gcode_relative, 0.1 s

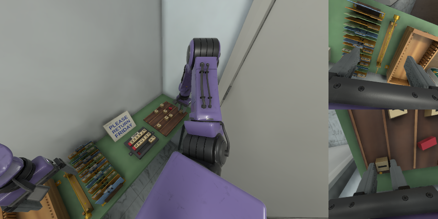R 287 -633 27, 0 0 -100, 99 -11 0, 30. L 420 58 212, 0 0 -100, 0 100 0, 94. Base. Head -58 46. Camera 93 -69 632, 37 -59 -72, -85 -53 0

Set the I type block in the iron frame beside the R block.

T1 G91 G1 X0.0 Y0.0 Z0.0 A0.1 B0.1 C0.0 S12.8
